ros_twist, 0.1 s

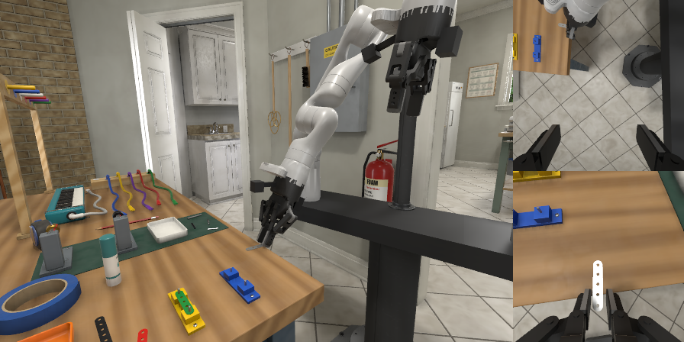R 540 -150 804, 47 -16 -87, -32 -95 0, 19. L 443 105 1088, 6 -12 -99, -99 10 -7, 85. Camera 951 223 1070, -70 -68 -19, -69 72 -4

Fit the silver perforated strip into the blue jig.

right_twist: {linear: {x: 0.000, y: 0.000, z: 0.000}, angular: {x: 0.00, y: 0.00, z: 0.00}}
right_gripper: {position: 0.007}
left_twist: {linear: {x: 0.000, y: 0.000, z: 0.000}, angular: {x: 0.00, y: 0.00, z: 0.00}}
left_gripper: {position: 0.085}
